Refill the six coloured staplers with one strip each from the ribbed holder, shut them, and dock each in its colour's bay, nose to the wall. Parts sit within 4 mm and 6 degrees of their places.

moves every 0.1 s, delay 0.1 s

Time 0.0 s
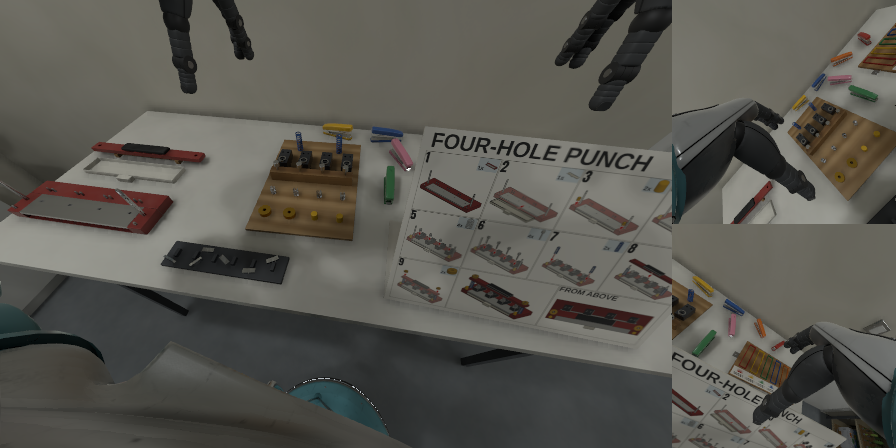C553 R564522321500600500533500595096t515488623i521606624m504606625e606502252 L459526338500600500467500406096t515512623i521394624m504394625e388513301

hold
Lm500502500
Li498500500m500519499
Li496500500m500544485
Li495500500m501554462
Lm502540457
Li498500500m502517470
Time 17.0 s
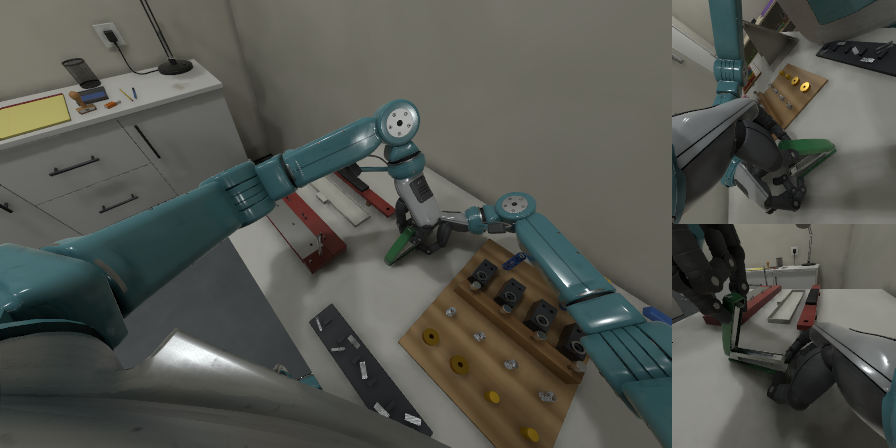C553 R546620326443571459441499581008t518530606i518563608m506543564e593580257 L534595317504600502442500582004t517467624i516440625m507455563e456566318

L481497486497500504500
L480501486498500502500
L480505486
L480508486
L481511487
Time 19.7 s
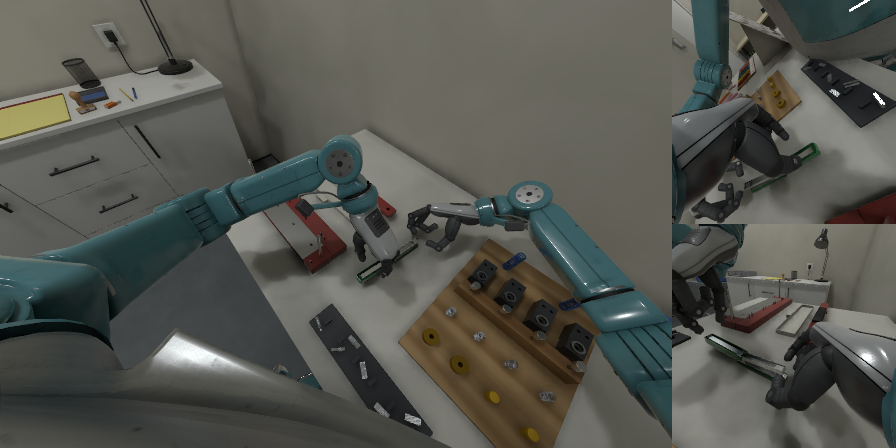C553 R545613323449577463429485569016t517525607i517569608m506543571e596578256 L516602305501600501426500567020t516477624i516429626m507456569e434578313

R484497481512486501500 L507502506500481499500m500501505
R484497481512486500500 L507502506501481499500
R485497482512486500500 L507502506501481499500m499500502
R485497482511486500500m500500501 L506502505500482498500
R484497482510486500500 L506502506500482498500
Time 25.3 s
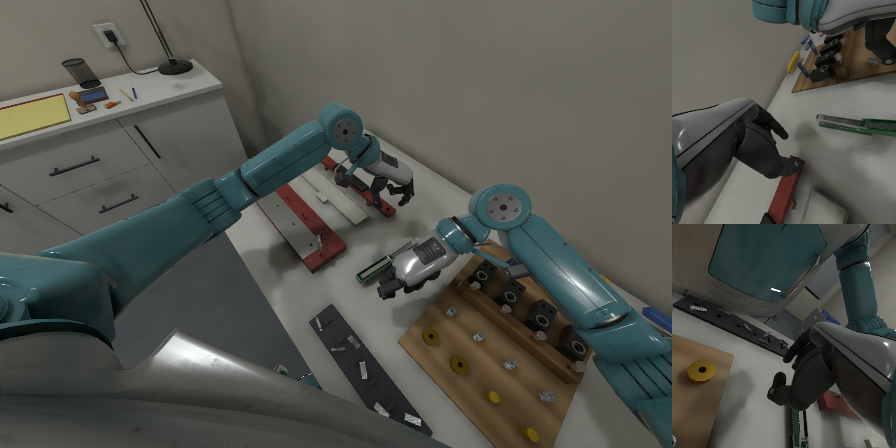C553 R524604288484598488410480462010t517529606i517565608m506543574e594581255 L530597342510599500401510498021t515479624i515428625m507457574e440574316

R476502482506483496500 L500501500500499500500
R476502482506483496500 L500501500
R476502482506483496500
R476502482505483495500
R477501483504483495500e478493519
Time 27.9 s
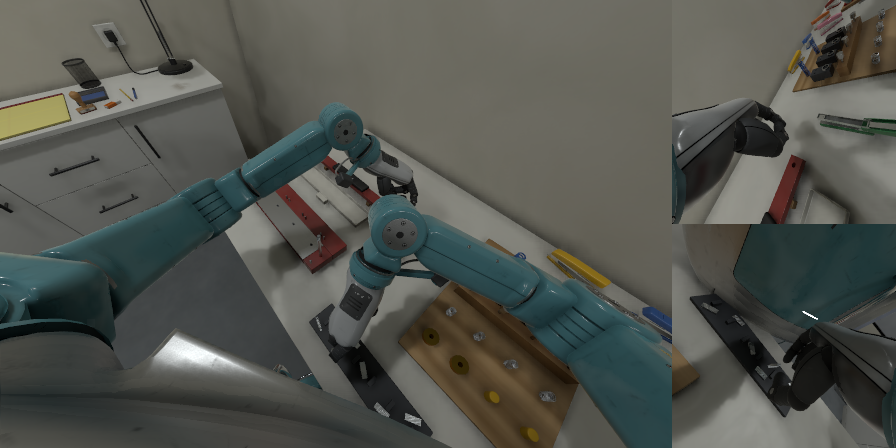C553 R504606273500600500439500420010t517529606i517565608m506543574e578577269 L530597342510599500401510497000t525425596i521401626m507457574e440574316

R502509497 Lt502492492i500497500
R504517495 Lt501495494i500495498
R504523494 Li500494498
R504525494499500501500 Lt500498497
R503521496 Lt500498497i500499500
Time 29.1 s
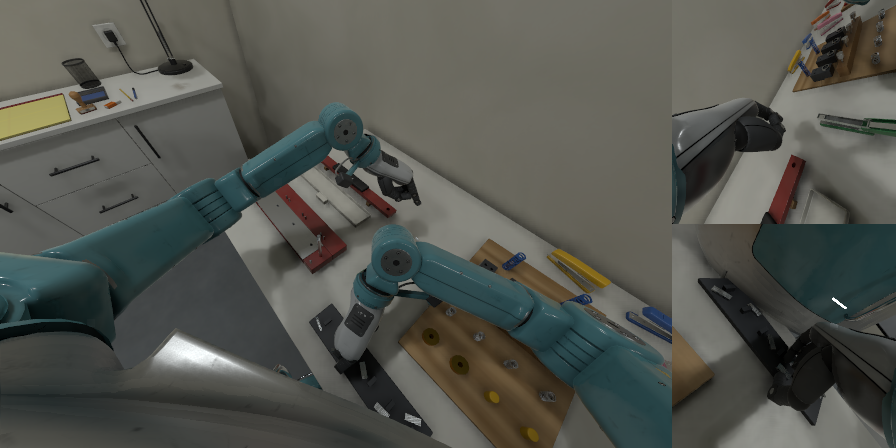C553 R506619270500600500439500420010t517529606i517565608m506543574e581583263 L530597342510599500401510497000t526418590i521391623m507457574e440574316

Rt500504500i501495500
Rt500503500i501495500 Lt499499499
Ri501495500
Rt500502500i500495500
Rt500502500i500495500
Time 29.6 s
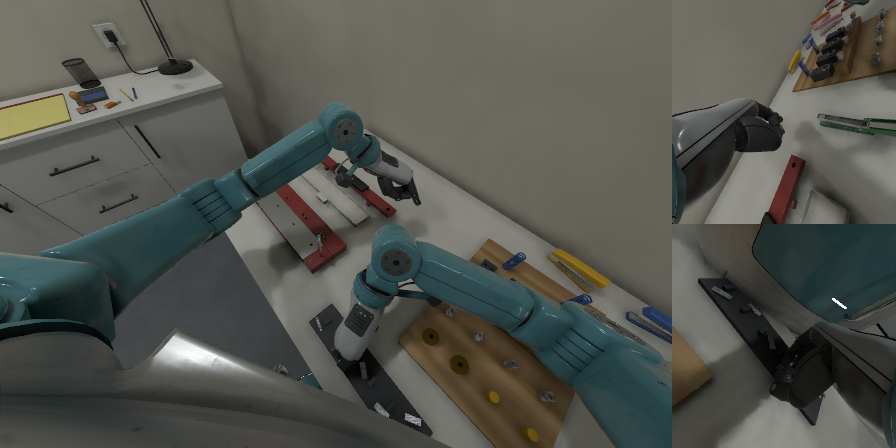C553 R506619270500600500439500420000t517535607i519556608m506543574e581583263 L530597342510599500401510497000t524419591i521391623m507457574e440574316

Rt500500499i500498499
Rt501502497i501497497m500500498
Rm500500497
R500496500t501504498i501496498m500500497
R500490500t500505498m500500497
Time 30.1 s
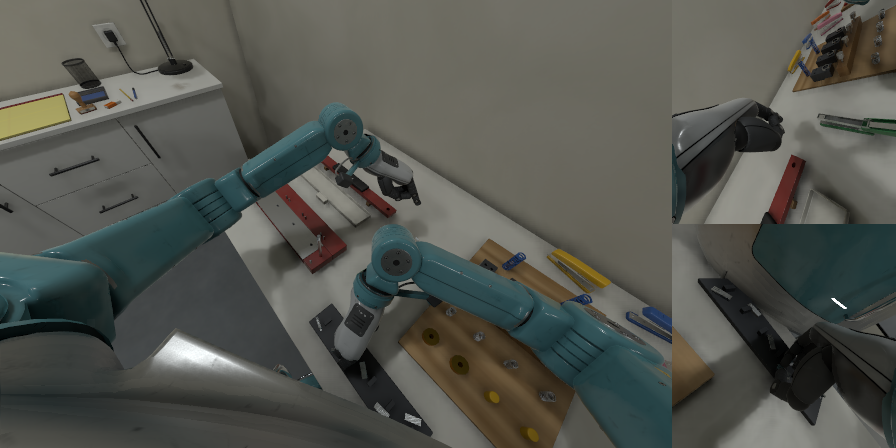C553 R506619270500600500439500420000t518535606i519555607m506543572e581583264 L530597342510599500401510497000t524419591i521391623m507457574e440574316

R501481502500502500500m500500497
R504473506500505500500i500495498m500500497
R509474511500509500500
R513483516500514500500m500500497
R515490519500517500500
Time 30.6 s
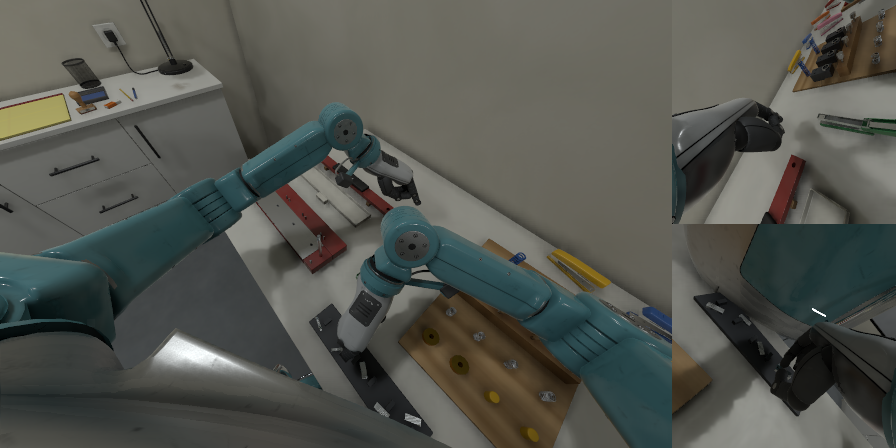C553 R508608273500600500432500427000t517535606i519555608m507543568e585578265 L530597342510599500401510497000t524419591i521391623m507457574e440574316

R515492520500518500500i501495497m500500497
R515492521500518500500
R516492521500518500500
R516492520500518500500t501504498m500501498
R515492520500518500500
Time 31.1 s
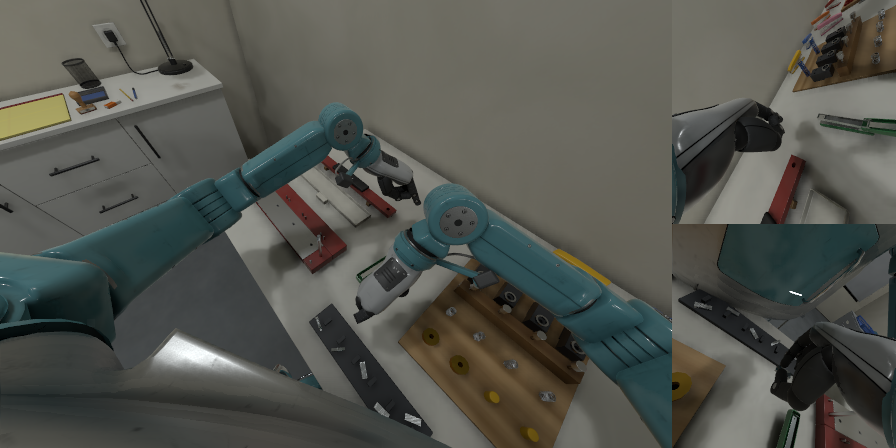C553 R517603284500600500411500454000t517535606i519555608m507543564e593576261 L530597342510599500401510497000t524419591i521391623m507457574e440574316

R515493520500518500500
R516494520500518500500
R515495521500518500500
R515496520500518499500
R515497520501518499500
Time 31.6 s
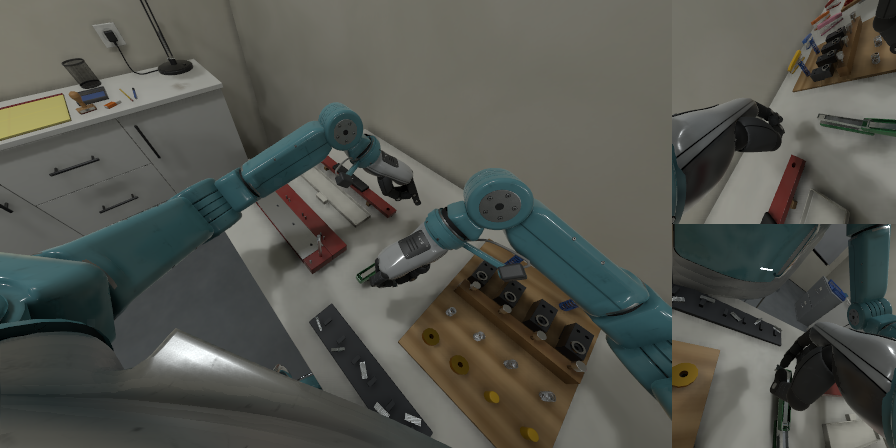C553 R525600295500600499401500486000t518535606i519555608m507544563e599573258 L530597342510599500401510497000t524419591i521391623m507457574e440574316

R516499520501517500500
R516501521500518500500 L497495498
R515502520500518500500 L490487494500499500500
R515503520501518500500 L480478489500497500500
R515505520501518500500 L472470485500496500500
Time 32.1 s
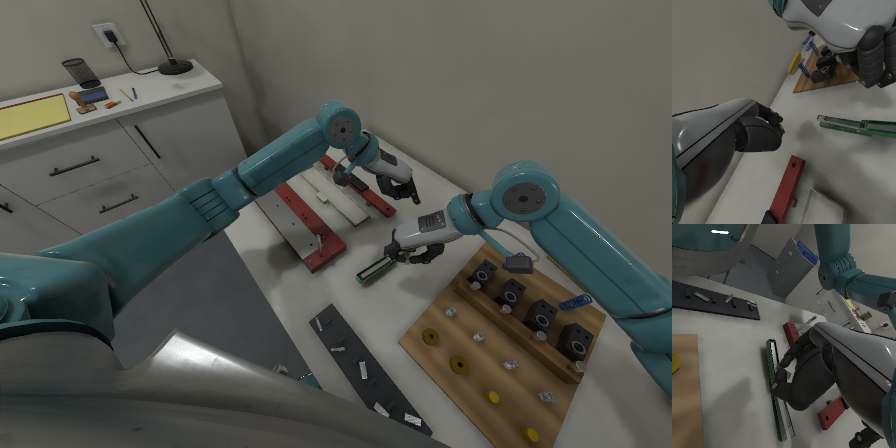C553 R533600306500600500402500520000t518535606i519555608m507544563e603573254 L527594340510599500401510496000t524419591i521391623m507457574e435573316

R515507520500518500500 L469465482500495500500
R516508520500518500500 L468463479500493500500
R516508520501517500500 L472468478499489501500
R515508520501517499500 L480477479499485501500
R515508520500518499500 L489487481499482501500
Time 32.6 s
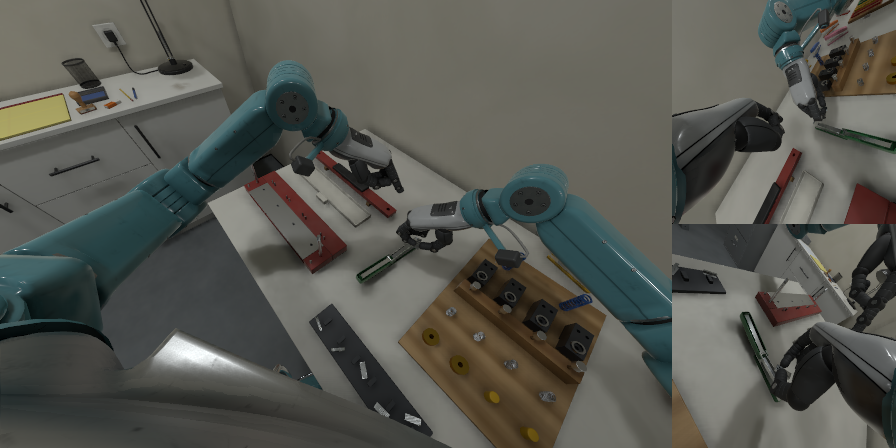C553 R542603318500600500414500551000t518535606i519555608m507544563e604574252 L511576330510599502402510481000t524419591i521391623m507457574e423569316

R515508520500518500500 L497497483500482501500
R515508520501518500500 L507509485500482500500
R515508520501518500500 L516523486500483500500
R514507518500516500500 L523534487500487500500
R511506514500512500500 L527540490500491500500
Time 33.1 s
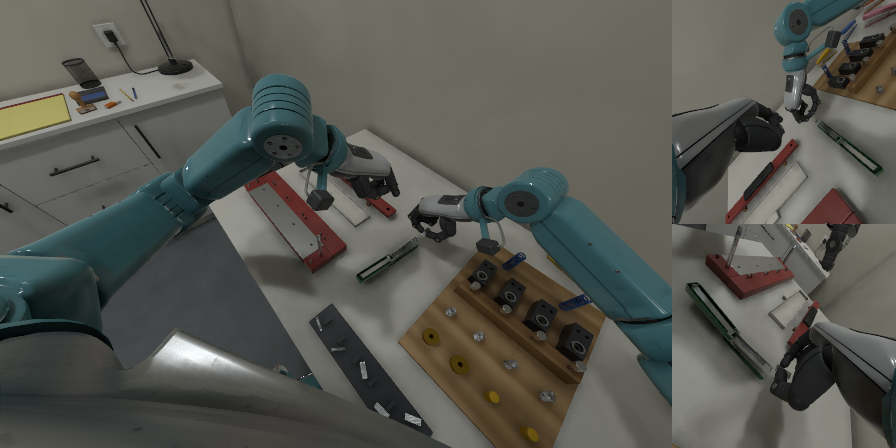C553 R550608328500600500436500577000t518535606i519555608m507544563e603575252 L514581321509599505414510450000t524419591i521391623m507457574e428575314

R507504509501508499500 L529543492500494500500
L529544493500496499500
R500500501 L525539494501498499500
L519529495501499500500
L512519497500499500500
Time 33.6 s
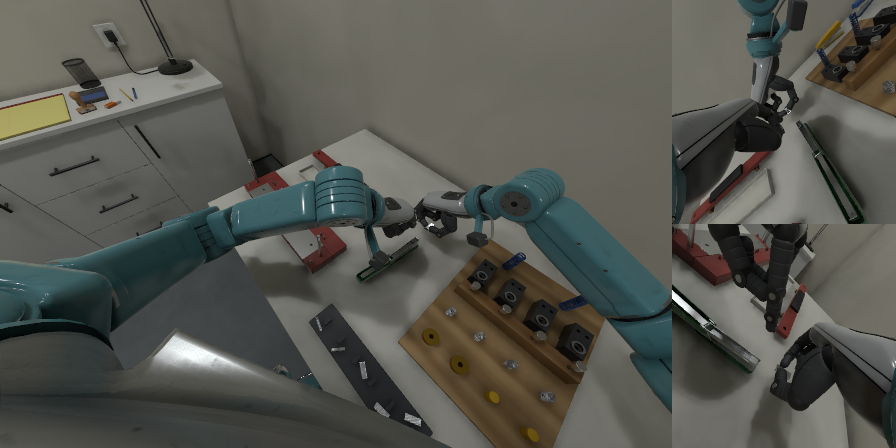C553 R553609332500600500444500583000t518535606i519555608m507544563e602576252 L528602318509599506419511443000t524419591i521391623m507457574e438585307

L506510499
L502504500
hold
hold
hold
L502508502t503498497
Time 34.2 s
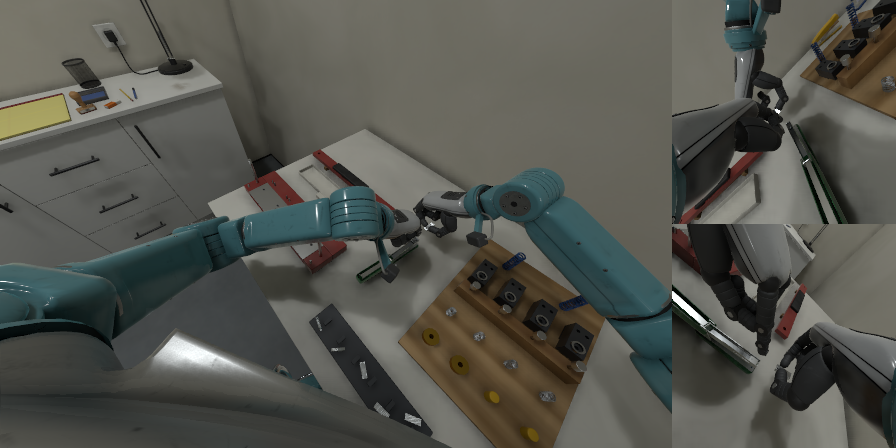C553 R553609332501600500443500582000t518535606i519555608m507544563e602576252 L531606317509599506419511442000t524419591i521391623m507457574e439587306

Rt499504499m500501500 L503517503500501500500
L502518502
L501515502
L500514501t500498497e495502498
L499513499
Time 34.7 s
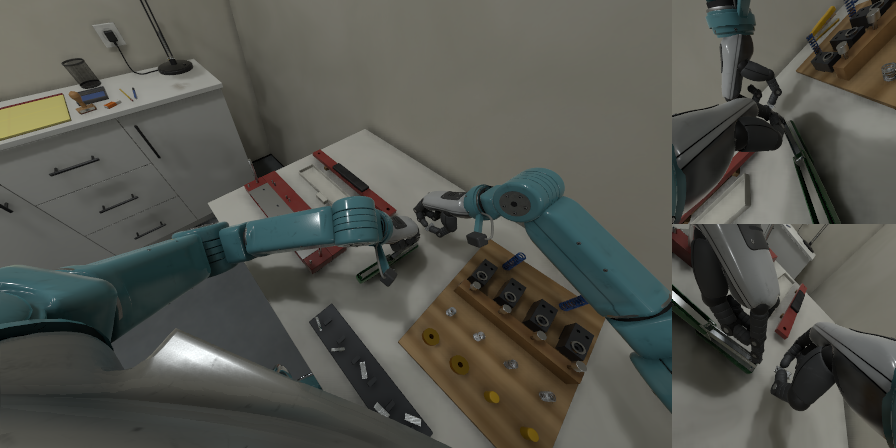C553 R553609332501600500443500582000t517534607i519554608m507545563e602576252 L532613318509599506419511443000t527418590i521391623m507457574e437589304

L495509497i501502501
L491505494i501504501
L489503492i501506503
L489503492i500509503
L489503492i500510504
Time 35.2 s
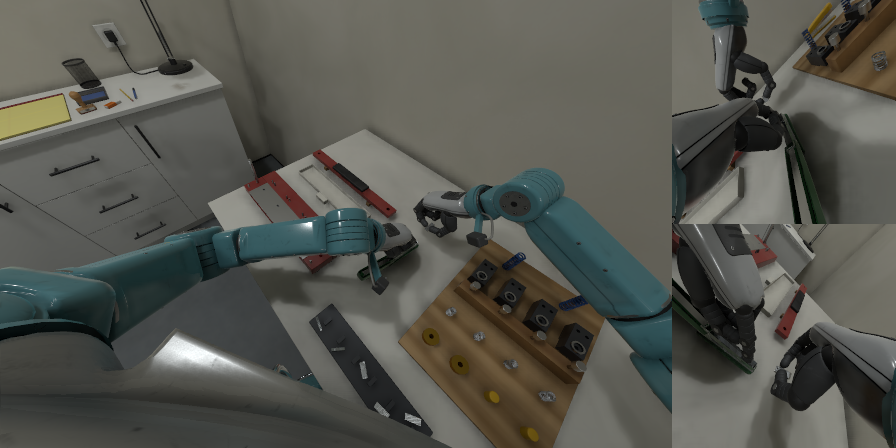C553 R553609332501600500443500582000t517534607i519554608m507545563e603576252 L529616316510599507419512443000t527417589i522389622m507457574e433590303

L489503492i500509504
Rt501505497 L489504492i499509503
L489504493i499512504
L493505495i500509503
L497505498
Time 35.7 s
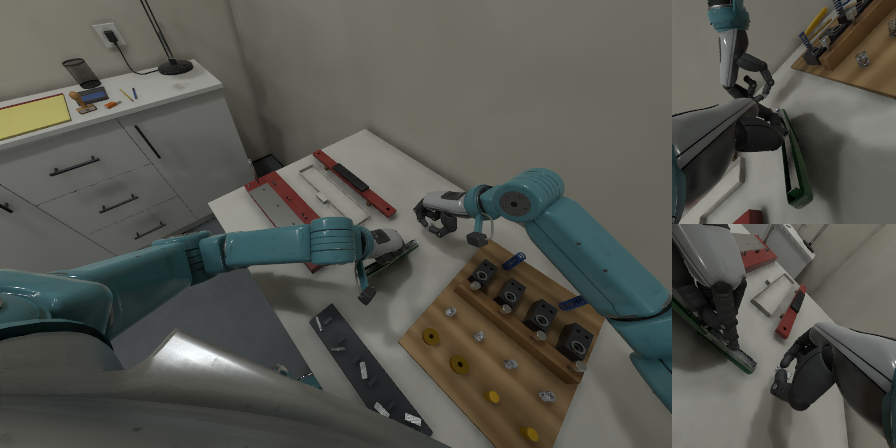C553 R553609332501600500443500582000t517534607i519554608m507545563e603576252 L524615312511599507419513443000t527419590i521392623m507457574e428591301

L498505499i501507503
Li501506502
Li501504501
R498501498499500501500 Li501505502
R491504495e500500499
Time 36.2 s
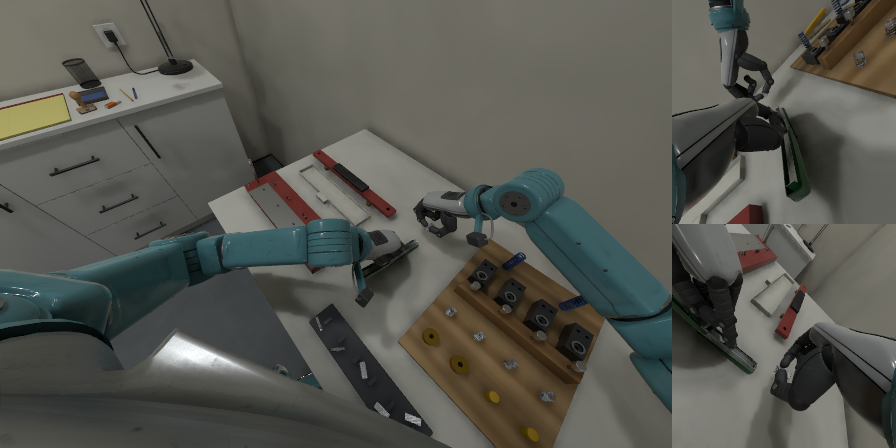C553 R552609331500600500443500582000t517534607i519554608m507545563e602576252 L523616312511599507419513443000t527417589i522390622m507457574e428591301

R485506491499500502500 Li501508503
R481508488499501502500 Li501511504
R481510488498501502500 Li500513505
R484510490498500502500 Li500513504
R489510494 Li500514504
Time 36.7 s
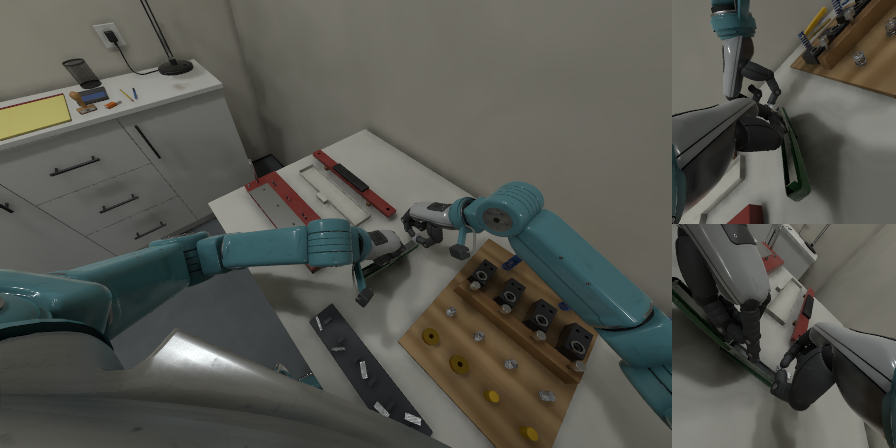C553 R543614326497600497444500583000t517534607i519554608m507545563e601579251 L523616312511599507419513443000t527419590i522392623m507457574e428591301

R495509497 Li499512504
R499507499 Li500509503
R501504500 Li500504501
R502501500 Li501501500
R502500499 Li501497499
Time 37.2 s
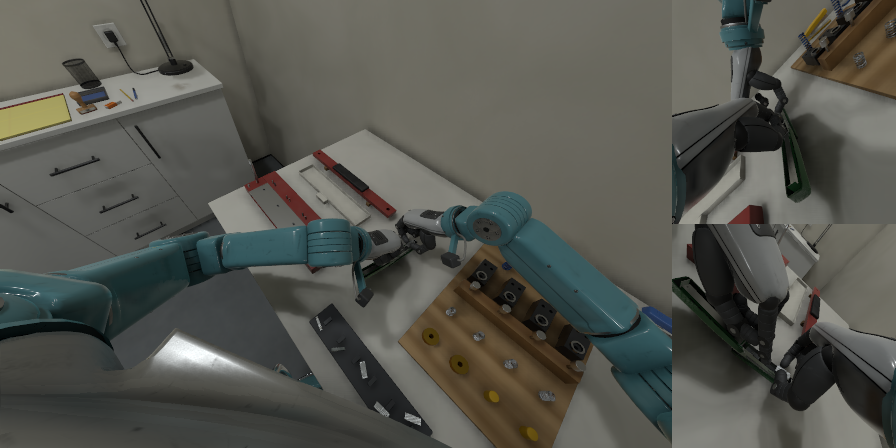C553 R542617325496600497444500583000t517534607i519554608m507545563e600580250 L523615312511599507419513443000t527420591i521392623m507457574e428591301

Li502494497
R501500499 Li502494497
Li502498499
R500501500 Li501501500
R499502501
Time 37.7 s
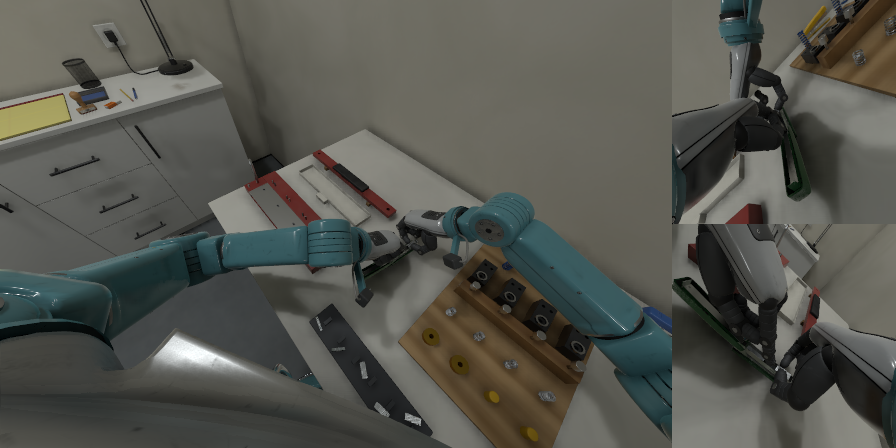C553 R542617324496600497444500583000t517534607i519554608m507545563e600580249 L523616312510599507419512443000t527418589i522385620m507457574e428591301

hold
Li501502501
R500500501
hold
Rt500503498i500498499
R501500501t500501500i500499500
Rt500499500i500501500
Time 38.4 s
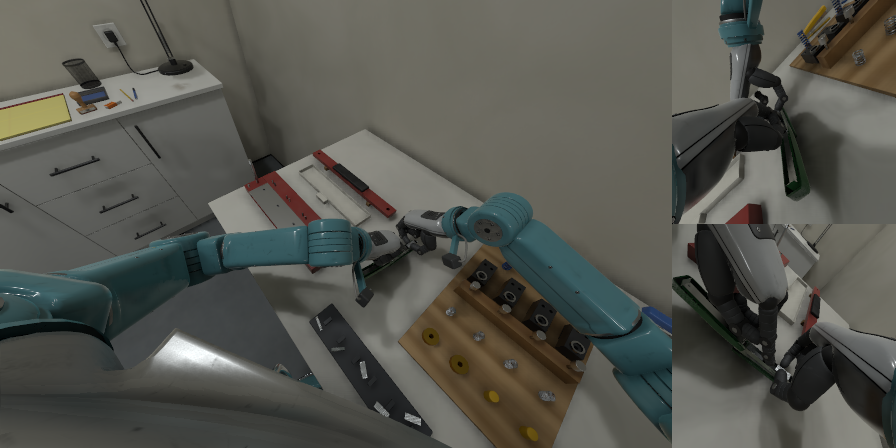C553 R542617324496600497444500583001t518534607i519554608m507545563e600580250 L523616312510599507419512443000t527418589i522386620m507457574e428591301

R501500501t500498500i500502500
R501499501499500501500t500497500i500503500
R502495502498500503500t500496501i499503500
R503493502496500506500t500493501i499509500m500499503
R505496503493500510500t499490500i498514500m500499506
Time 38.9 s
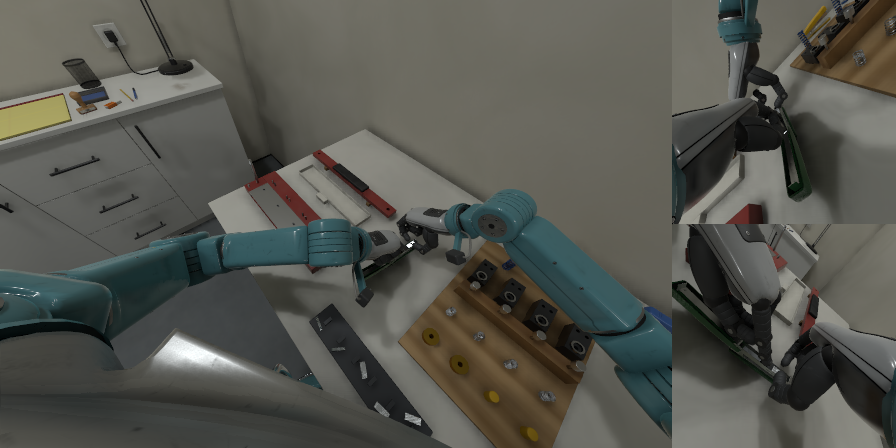C553 R543615325492599494444500583008t518529608i518559608m507545563e601580250 L523616312510599507419512443000t527418589i522385620m507457574e428591301

R507500505491500514500t499491500i498513500m500500506 L500503501
R508501506490500516500t499496499m500500506 L503501504498501502500
R508502506489500516500m500500505 L503493505498502503500
R508502505489500516500m500499504 L500479502i500502501
R508502505490500516500 L497469498
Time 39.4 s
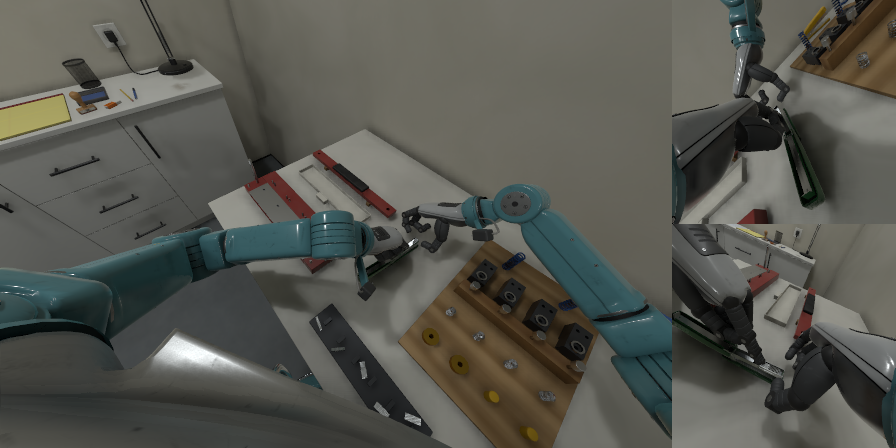C553 R546615327465590476444500583022t516521607i517572608m507544573e599579252 L524612313508600505418510444000t527418589i523387621m507457574e430589303

R508502505490500515500 L496467496
R506504504490500515500m500500501 L496474496
R503507502490500514500 L498487498
R499510499492500512500 L500496500
R494513496496500506500
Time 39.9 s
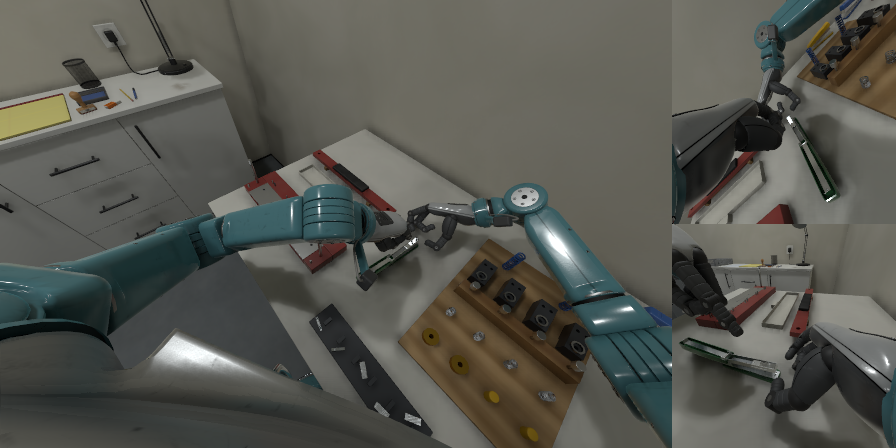C553 R547617328442572461444499583021t516521607i517572608m507543574e593580257 L522601312508600505418509444000t527418589i523387621m507457574e432586307

R491513494
R493508496
R497503498500500500500
hold
hold
